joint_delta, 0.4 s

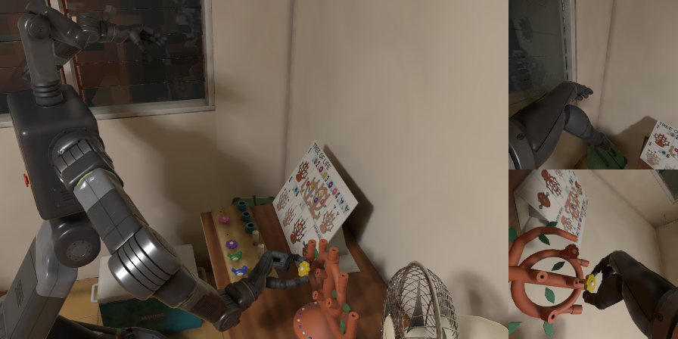R joints 28 86 -85 100 -92 -68 95, 416 -497 223, 88 -47 0, 44 83 34, 21, tips 15 22 124, 15 71 125, 6 45 63, -10 42 56, -22 42 51. L joints 29 87 19 136 68 -79 95, 383 332 577, 65 -39 -66, -70 -64 -32, 96, tips 15 12 123, 21 -106 124, 4 -106 125, -13 -107 122, -28 -104 102. Torso joints 366. Base. Camera -118 -1155 971, 45 75 -49, 86 -51 1

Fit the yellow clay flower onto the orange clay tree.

R509490509478494532513485t499508499i501493499m500500501r500501500l501499501 B500500500
